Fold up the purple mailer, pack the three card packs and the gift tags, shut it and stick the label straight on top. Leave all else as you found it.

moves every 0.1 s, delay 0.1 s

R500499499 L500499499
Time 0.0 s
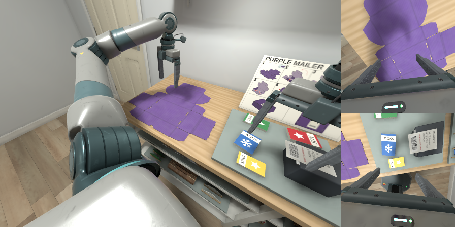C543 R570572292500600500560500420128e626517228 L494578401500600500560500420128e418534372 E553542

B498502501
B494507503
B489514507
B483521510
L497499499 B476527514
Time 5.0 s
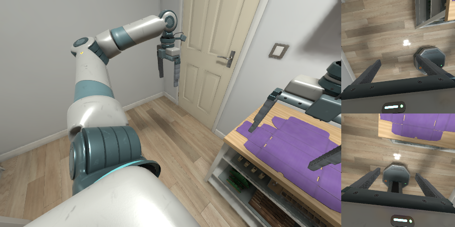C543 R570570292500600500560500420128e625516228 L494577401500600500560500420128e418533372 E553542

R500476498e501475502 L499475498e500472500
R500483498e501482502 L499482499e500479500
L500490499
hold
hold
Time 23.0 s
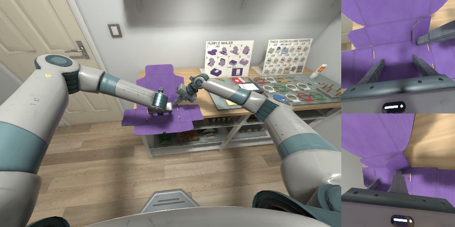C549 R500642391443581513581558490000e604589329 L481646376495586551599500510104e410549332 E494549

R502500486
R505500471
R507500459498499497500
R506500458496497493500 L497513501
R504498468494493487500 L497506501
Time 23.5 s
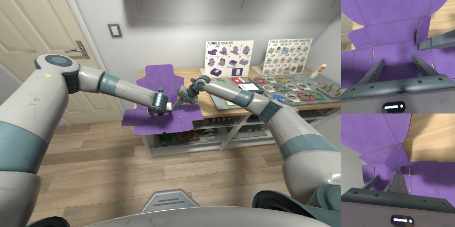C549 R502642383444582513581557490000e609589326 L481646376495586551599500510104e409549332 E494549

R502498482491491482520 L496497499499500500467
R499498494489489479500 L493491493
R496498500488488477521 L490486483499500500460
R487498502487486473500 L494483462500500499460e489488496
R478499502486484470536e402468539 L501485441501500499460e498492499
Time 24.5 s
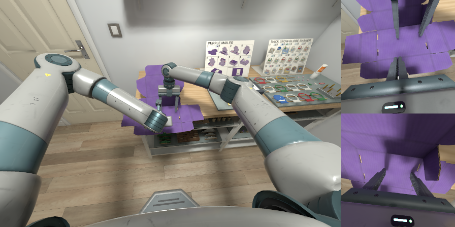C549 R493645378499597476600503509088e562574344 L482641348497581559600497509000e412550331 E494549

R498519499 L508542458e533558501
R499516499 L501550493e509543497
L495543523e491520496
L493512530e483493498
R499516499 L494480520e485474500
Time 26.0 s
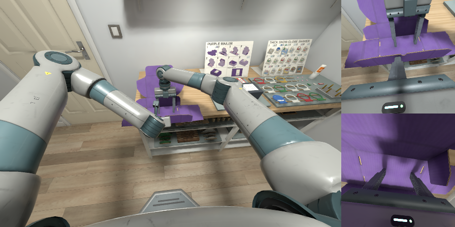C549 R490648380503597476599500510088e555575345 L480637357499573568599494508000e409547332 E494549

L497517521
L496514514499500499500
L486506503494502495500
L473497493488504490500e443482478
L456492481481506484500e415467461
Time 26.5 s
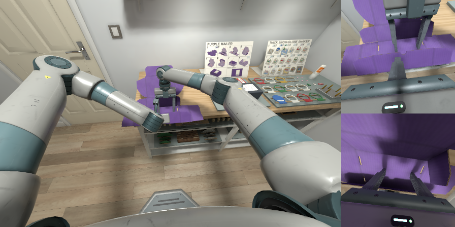C549 R490648380503597476599500510088e555575345 L479641364501574568599492507000e406550332 E494549

L447489471476508479500e397463443
L445493465473509476500e396470432
L447498464472509475500e406479428
L456503469475508476500e431481439
L467505478479507479500e456486456
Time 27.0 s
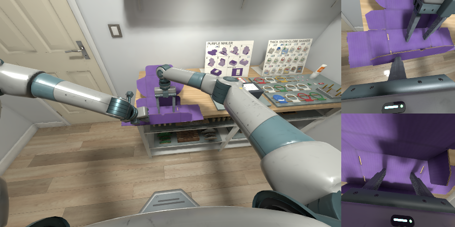C549 R490647380503597476599500510088e556575345 L459638352530588538594467503000e365536307 E494549

L476507486483505482500e473495471
L481509491485504485500e475512476
L483509496486504486500e477531479
R501516498500499500500 L485508502486505487500e479544482
L489504512489504489500e486541489
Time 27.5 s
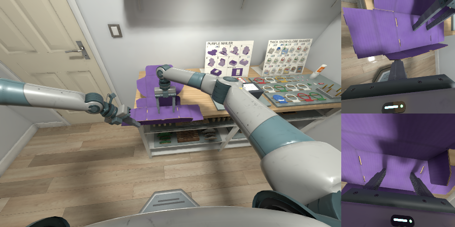C549 R490647380503597476599500510088e556575345 L450641347550585517586449506000e356538298 E494549

L494500523493503492500e497530500
L503498533
L512498539
L523500538
L532501533
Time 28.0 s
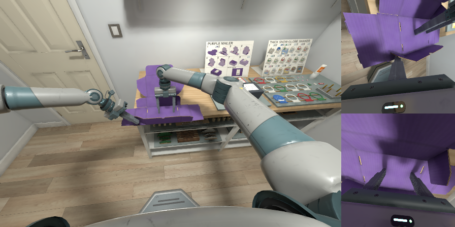C549 R490647380503597476599500510088e556574345 L449641357559581506580441509000e357549300 E494549

L536502522e529501530
L537502512e527497526
R500516498 L534502502e523494521
L531502495
L526501490
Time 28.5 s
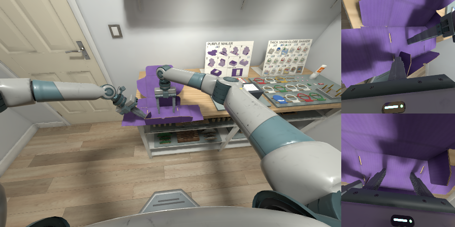C549 R490647380503597476599500510088e556575345 L462642363559581506580441509000e367549310 E494549

L521501488
L514502489
hold
hold
hold
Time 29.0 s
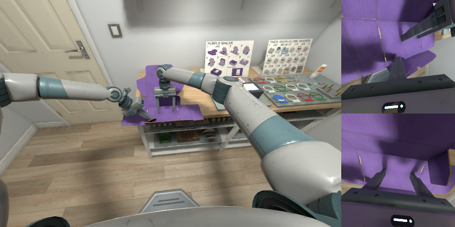C549 R490647380503597476599500510088e556574345 L468642360559581507580441509000e369546311 E494549

hold
L500500500
hold
L500501502
hold
hold
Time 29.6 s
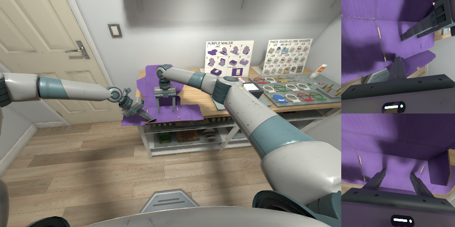C549 R490647380503597476599500510088e556574345 L469642360559581507580441509000e369547312 E494549

hold
hold
L485499521500501500500
L468497539
L444496545500500500500e484522487
L429497538500496500500e477515480
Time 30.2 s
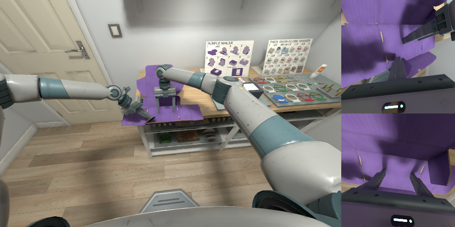C549 R490647380502597476599500510088e556574345 L465642365559581506580441508000e368549311 E494549

L421497536502486501500e472504474
L422498541504478501500e474498474
L431499552504477501500e486500486
L444501563504482501500
L466503574502489501500
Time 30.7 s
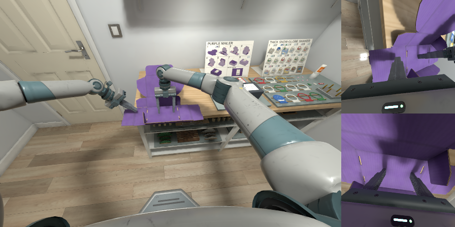C549 R490647380503597476599500510088e556575345 L437641381556581518578441520000e359552302 E494549

L488506579
L515507562e549520541
L539506533e539507531
L546503495e514490511
L539499464e490480493
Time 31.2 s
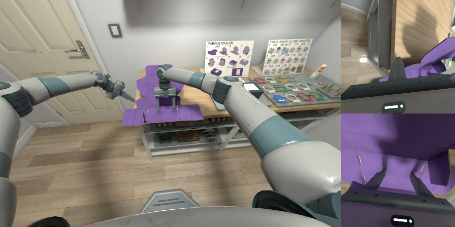C549 R490647379503597476599500510088e556574345 L434643406554581524576441527000e373558314 E494549

L524496449e476476483
L515496446e475477479
L517500451e483481485
L521498459e491479491
L531499467
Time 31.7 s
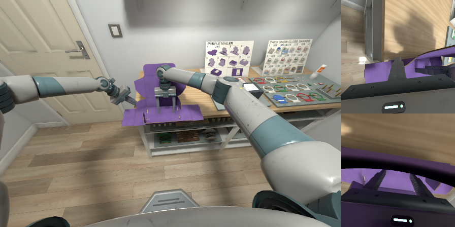C549 R490647380503597476599500510088e556575345 L444641389553581526576441527000e365549308 E494549

L539500475
L543502487
L541503498
L535502507
L528502513
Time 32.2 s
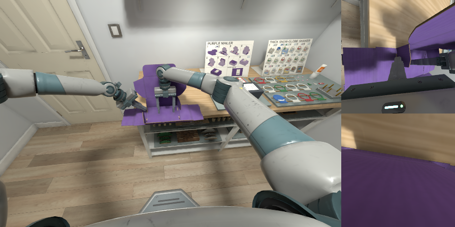C549 R490647380503597476599500510088e556574345 L458641382553581525576441527000e372543314 E494549

L522502515
L516502516
L510502512
L506501507
L495499487
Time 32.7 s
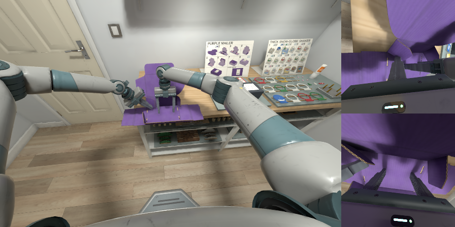C549 R490647380503597476599500510088e556574345 L465642387553581525576441527000e378545318 E494549

L483496464e473492480
L464492452501499500500e453493463
L448488451502498500500e439501448
L447489461505496501500e445502449
L458492468507494502500e458500457
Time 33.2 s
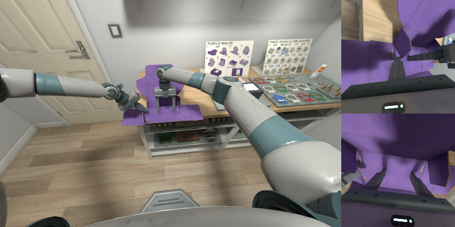C549 R490647380503597476599500510088e556575345 L454640374553580527576441527000e362543304 E494549

L474496472508493502500e467502464
L484497474509493502500e470513466
L488498475510492501500e470528464
L487498476511492501500e470537461
Re498511498 L488502470511491502500e472545457
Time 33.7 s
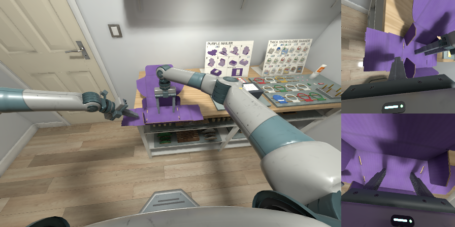C549 R490647380503597476599500510088e556575345 L444638363548578541575440527000e349550290 E494549

L490507461512490502500e474549455
L492513452513489502500
L499528457513490502500
L507545469511492501500
L513552498508495501500e514554506
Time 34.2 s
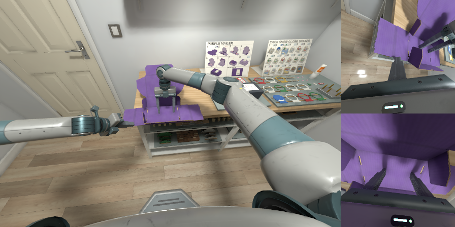C549 R490647380503597476599500510088e556575345 L441644347539571559573438527000e342570275 E494549

L515548528504497500500e522539524
L509524538e518514527
L502498529
L497475513
L498462504
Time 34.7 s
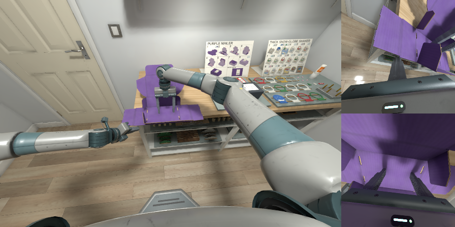C549 R490647380503597476599500510088e556575345 L444655354537568563572436527000e346577281 E494549

L504458503
L512457504e503478512
L518463505e507481518
L521469505e509485520
L520478504e511491519
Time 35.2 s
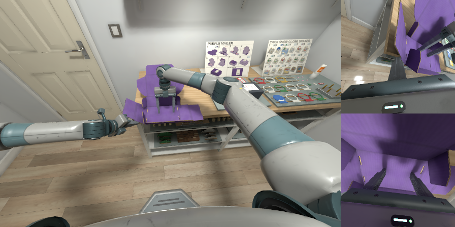C549 R490647380502597476600500509088e556575345 L446642355536568563572436527000e347571283 E494549

L518484503e510495516
L513490501e507498511
L509494501e505499507
L505497500
hold
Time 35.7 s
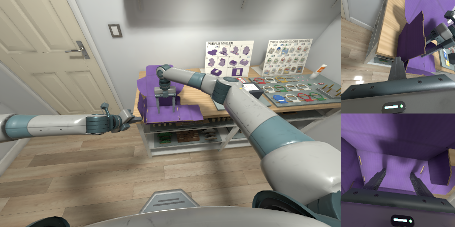C549 R490647380502597476600500509088e556575345 L452636356536568563573437527000e350568289 E494549

hold
hold
L494505498
L486510497500501500500
L478518495
L476520492
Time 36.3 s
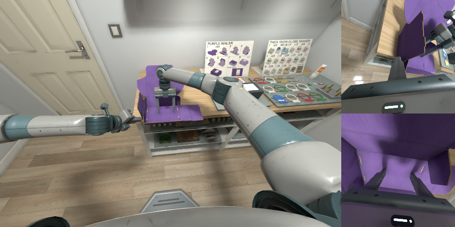C549 R490647380502597476600500509088e556575345 L450637356537568563573436527000e348569286 E494549

L479504480497502502500
R501515497 L486482469493504504510e486471483
R500509498499499500500 L501464471488507507507e496448505
R499503499499500500500e495505499 L516456479483510510500e513435530
R499496499499501500460e498497500 L527456490479512513516
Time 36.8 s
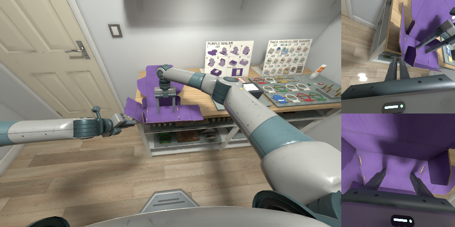C549 R490647380502597476600500509088e556575345 L445634347537574557576441527004e345558282 E494549

R501492496501501505460 L536462503475514515500
R506489491503502510460 L542471516473516516500e564444573
R514487487505502516460 L548479527472516517519e575466577
R522488486505503520460 L550486536473516516500e582483574
R529491487506503522485 L548491542474515514500
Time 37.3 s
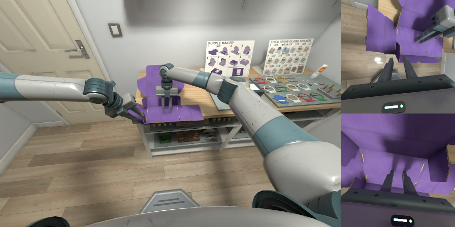C549 R492644377492597479599510508003e571575343 L458622351527594522591468526039e368538308 E494549

R534492490506503524500 L543497545476514513519
R543495495507503526500e588529463 L536507546479513511500
R550498500507503529500 L531517547482511510500
R560500500507503528500 L524532543484510509519
R569499493506503525500 L518551535486508509500
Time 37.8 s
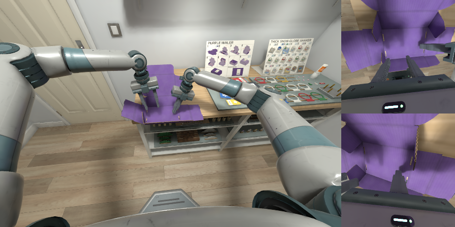C549 R504642374463592488592538506000e599583332 L472623367513599491598489516058e395539325 E494549

R574497482505502518500 L511562524489507507511
R573495470 L505561513e547545511
R559495455 L500551506e526534504
R537497437 L497541501
R509501432500500500500 L496531500
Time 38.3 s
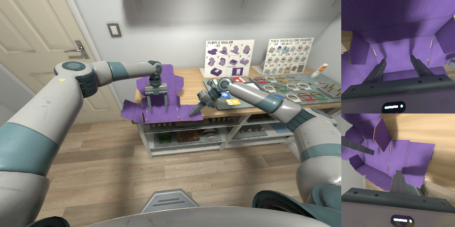C550 R531641367442581495581559507000e629587308 L477643377503597475600499508088e419556333 E494549

R480504444
R465505471
R465504504e479510522
R475502528 L498516499
R486498541
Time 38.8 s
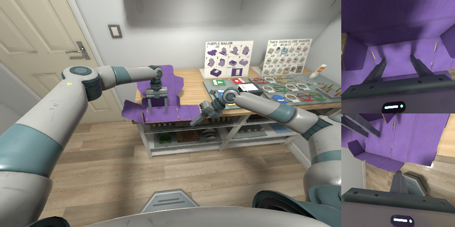C549 R526643352442581495581559507000e633589306 L477647379502597476600500508088e421559335 E494549

R488496544
R481497542
R472498537
R463500528
R460501518
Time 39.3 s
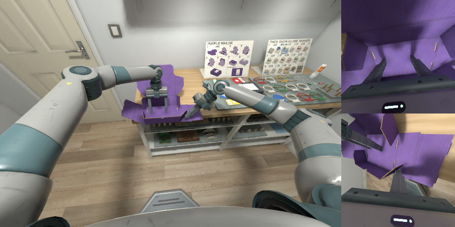C549 R519641367441581494581559507000e621590317 L477647379502597476600500509088e421559335 E494549

R461502506
R465502497
R470502490
R475501486e491502505
R481501484
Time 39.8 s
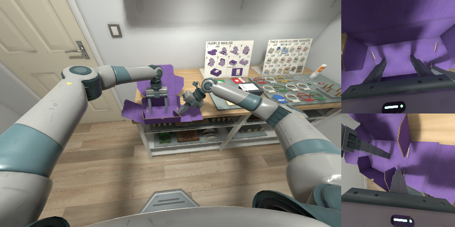C549 R506642368442581495581559507000e613592322 L477647379502597476600500509088e421559335 E494549

R492500497
R510496524
R532493542501502500500
R553488539504506501500
R562488519508512501500
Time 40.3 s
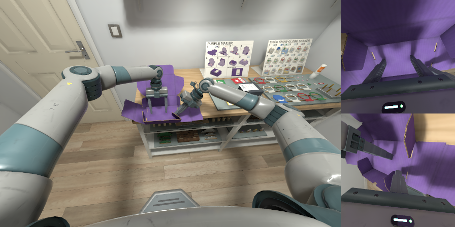C549 R508641373442581496581559507000e614591322 L477647379502597476600500508088e421559335 E494549

R557491493514520501500
R546494474519526501500
R531499460520528502500
R521503452519526503500
R514509449517523503500
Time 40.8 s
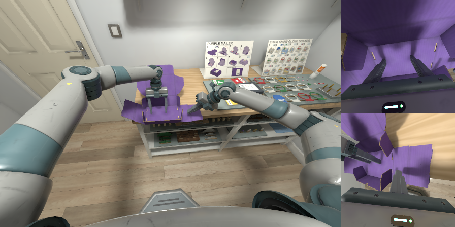C549 R527639371444579525581559497000e633588305 L477647379502597476600500508088e421559335 E494549

R507527455515520503500
R499547465512517502500e501545460
R489556495508511502500e484549481
R481551525505506501500e473541504
R486524535
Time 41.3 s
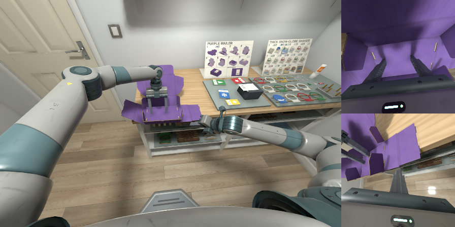C549 R529653356452569554576563487000e637604287 L477647379502597476600500508088e421559335 E494549

R495496526
R501471512
R501460504
R493456503 L498516499
R485456502
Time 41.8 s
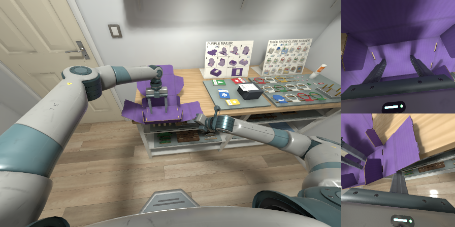C549 R527649363453568556576564487000e636602292 L477647379503597476600500509088e421559335 E494549

R480462501
R478470501
R479479500
R481485500e486501517
R487491499
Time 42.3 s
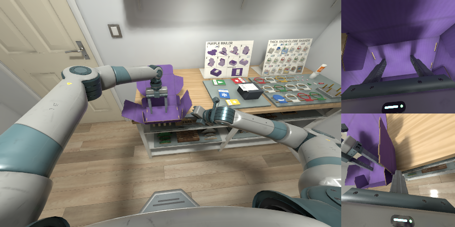C549 R520638363453568556576563487000e631601298 L477647379502597476600500510088e421559335 E494549

hold
hold
hold
hold
R510508500
R522517500500499500500
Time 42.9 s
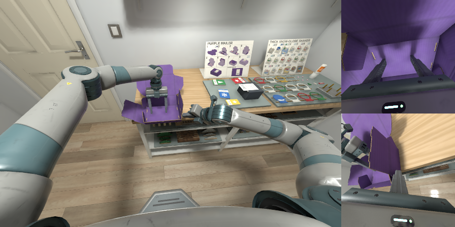C549 R517635363453568556576563487000e629601301 L477647379502597476600500510088e421559335 E494549

R530532499
R530540498499498500500 L497511498
R529528497498496501500 L497486497
R530510497496493502500 L497459496500499500486e489474499
R528495498494489503500e521472486 L495441495500489500500e482461497
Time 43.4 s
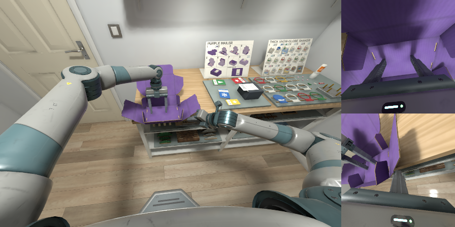C549 R528646362451569554576564488000e639598289 L477646378502597476600500509087e419557334 E494549

R525490497492487504500e524456493 L494434493501476501500
R521494500491486505500e517460500 L489446491501465502500
R519496506491485505500 L485457492501458502507
R517499512491485505500 L481467493501454502500
R514499514491485506500 L478474493501452502506
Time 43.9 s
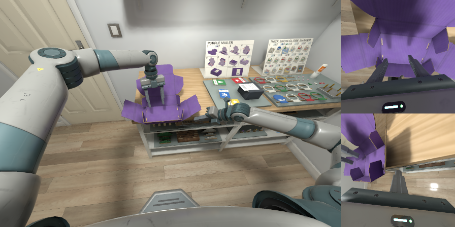C549 R538645362439571536574567495000e646583288 L474625376509598480589501545081e407541330 E494549

R511498516491484506500 L477482494502451502500
R508498516491484506500 L476489494502451502509e463483483
R505497520491483506500 L474496495501451502500e466485483
R502497523491484506500 L472500497501451502511e469486483
R500495527491484506500 L469505498500451502500e472489484
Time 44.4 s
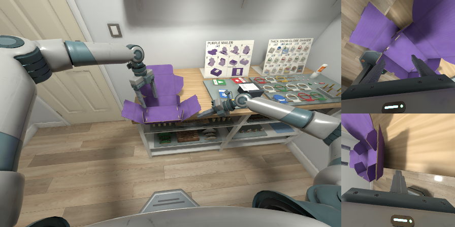C549 R542645368430569516570571501000e643583293 L466619374515598490549502587096e394534324 E494549

R498493528491484505500 L468508499500453502511e474490484
R496488527493487504500 L471510499500460501500e479494487
R493481524 L477511499501469501505
R488472516498496499500 L485516499500481501500
R481463507500499496500 L493520498
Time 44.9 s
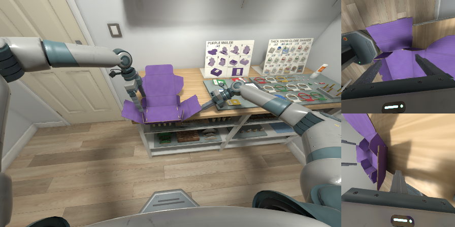C549 R542642379424564494564576506000e631587307 L455622374516599500491502600123e384530318 E494549

R474460500501499494500 L501520498500499500500
R468462496501500492524e490477519 L507517497501503500463
R462468495501500492500e485479522 L509516495501506500500
R459476496501500493540e482482523 L509518494500507500460
R466484497500500495524e483489519 L507518497499506500477
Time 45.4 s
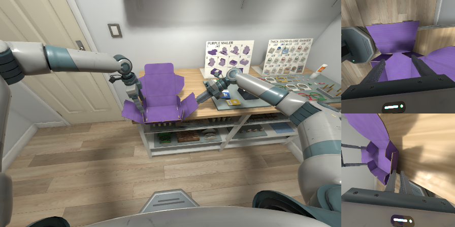C549 R531627381430571493570571507038e626579316 L455628374516599503486499599072e384533319 E494549

R477491498 L504520497499504500460
R489496499 L502521497499502500460
L501516498
hold
L500510498499501500500
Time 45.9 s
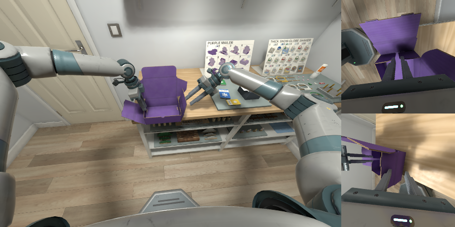C549 R524624380432573493573568507048e623577319 L457632373516599502489499599019e385535320 E494549

hold
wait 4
R499499499
R499498499
hold
hold
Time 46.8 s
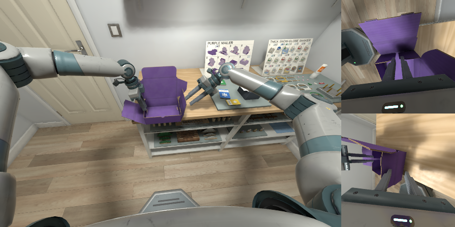C549 R523624380432573493573568507048e623577319 L457632374516599502490500599018e385535321 E494549

hold
hold
R490499498
R481500496
R472500495500501503500
R470502496500501505500
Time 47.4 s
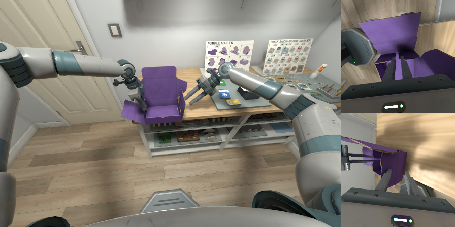C549 R520624380432573493573568507048e621578320 L457632374516599502490500599018e385535321 E494549

R470509496500501506500
R470516497500500503500
R474519496501499486500
R479519497502499467500
R485518497504499450500e436447551
